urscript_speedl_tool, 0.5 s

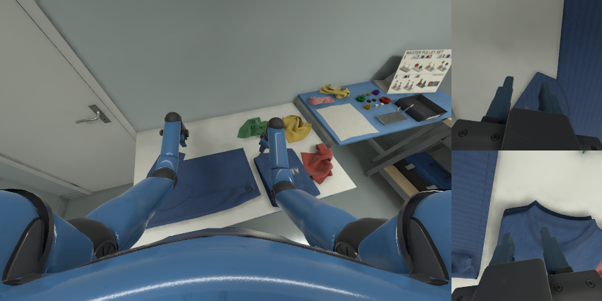R 232 754 498, -1 100 7, 75 -4 65, 42. L -258 761 552, 0 99 12, 3 12 -99, 40. Base. Head 0 57. Camera 1681, 0 84 54, 100 0 0

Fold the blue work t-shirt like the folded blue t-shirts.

speedl(in_tool([0.063, -0.021, -0.015, 0.03, -0.02, -0.55]), a=5) # right
rq_move(158) # right
speedl(in_tool([-0.073, -0.006, -0.020, -0.05, 0.00, -0.11]), a=5) # left
rq_move(146) # left
set_base([0.000, 0.000, 0.000])
set_head([0.00, 0.00])
